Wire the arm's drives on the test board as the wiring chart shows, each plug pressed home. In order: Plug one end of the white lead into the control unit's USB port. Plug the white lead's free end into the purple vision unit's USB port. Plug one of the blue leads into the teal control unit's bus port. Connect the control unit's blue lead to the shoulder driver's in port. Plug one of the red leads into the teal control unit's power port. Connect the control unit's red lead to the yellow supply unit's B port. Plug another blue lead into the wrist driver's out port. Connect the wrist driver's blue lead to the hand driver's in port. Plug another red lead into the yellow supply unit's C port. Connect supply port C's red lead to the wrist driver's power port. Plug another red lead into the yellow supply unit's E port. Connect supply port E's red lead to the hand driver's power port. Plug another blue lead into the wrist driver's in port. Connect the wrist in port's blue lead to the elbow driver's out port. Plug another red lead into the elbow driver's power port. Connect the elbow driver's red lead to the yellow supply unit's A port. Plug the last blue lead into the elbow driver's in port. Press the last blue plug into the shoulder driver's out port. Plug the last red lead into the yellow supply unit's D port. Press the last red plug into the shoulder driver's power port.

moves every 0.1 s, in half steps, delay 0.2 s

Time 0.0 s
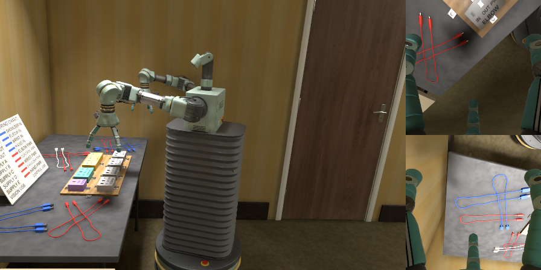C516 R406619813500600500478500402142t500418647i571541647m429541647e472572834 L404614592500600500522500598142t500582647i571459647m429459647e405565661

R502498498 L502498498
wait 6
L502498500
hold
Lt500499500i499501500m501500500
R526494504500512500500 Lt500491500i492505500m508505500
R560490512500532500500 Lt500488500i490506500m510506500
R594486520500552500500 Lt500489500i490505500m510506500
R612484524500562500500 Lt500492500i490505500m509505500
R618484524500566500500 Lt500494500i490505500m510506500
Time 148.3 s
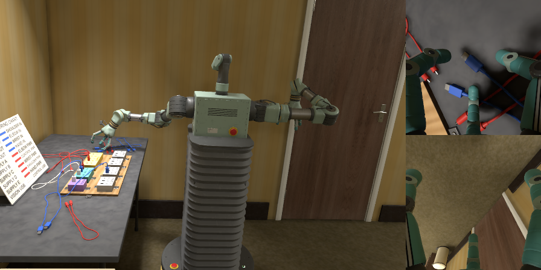C516 R643610730500600500492500600142t500418647i571541647m429541647e674580674 L344670752444582490497510599070t500543646i537479645m463479646e446618746

Lt500489488m510506489
L500500498t500489491i491505493m510506493
Lt500493495i491505498m509505498
Lt500496498i495503499m506503499
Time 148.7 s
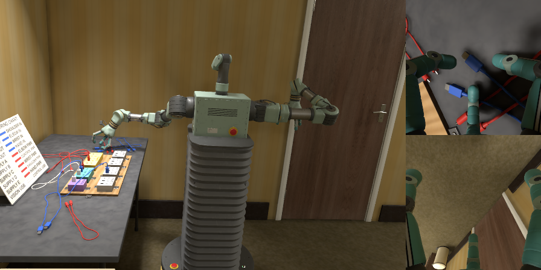C516 R643610730500600500491500600142t500418647i571541647m429541647e674580674 L344670752444582490497510599050t500535638i528484635m472484635e446618746

Lt500497499i495503499m505503499
Lt500495500i496502500m504502500
Lt500493500
Lt500496499i497501498m503502498
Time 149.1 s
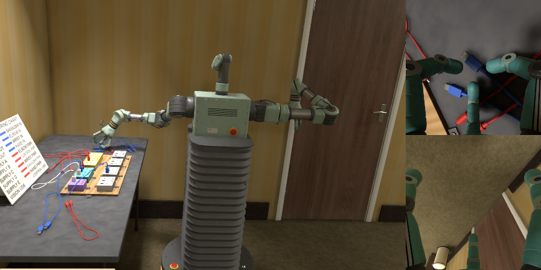C516 R643610730500600500491500600142t500418647i571541647m429541647e674580674 L344670752444582490497510599034t500527632i521488633m480488633e446618746

Lt500498500i499501500m501500500
Lt500499499i496502498m504502498
Lt500495497i492505495m508505495
L500500498496500498500t500499499i498501499m501501499
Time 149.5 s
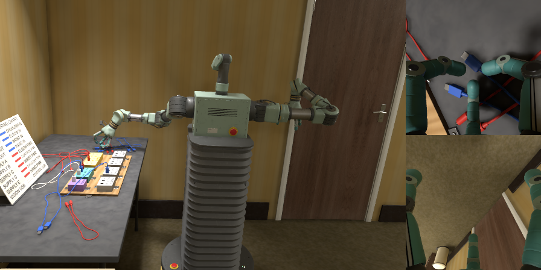C516 R643610730500600500491500600142t500418647i571541647m429541647e674580674 L344670752444582490497510599024t500521632i517490632m483490632e446618746

L500502500492500498500t500500501i503498502m496498502
L498504502488500496500
L498508500488500494500i504498502
L498508500488500492500
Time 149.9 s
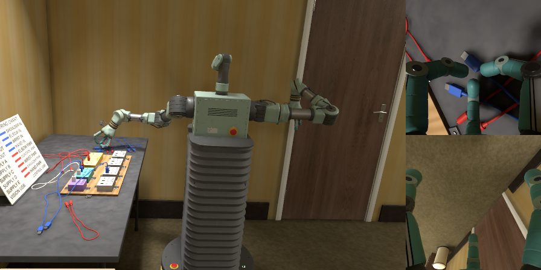C516 R643610730500600500491500600142t500418647i571541647m429541647e674580674 L344670753445583487497513599020t500519631i515491631m485491631e445618746

L500508502488500492500
L500506502486500492500
L500506500488500494500
L500506500490500496500
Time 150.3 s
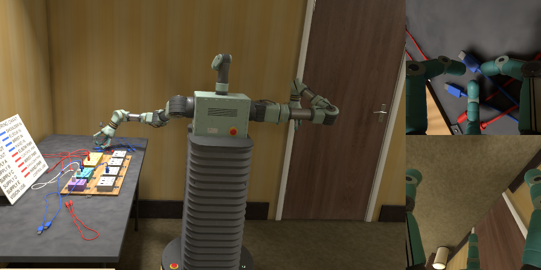C516 R643610730500600500491500600142t500418647i571541647m429541647e674580674 L344672753449584480498522598024t500520632i517490632m483490632e442617745

L500506498
L500506498498500498500
L502506498
L502506498
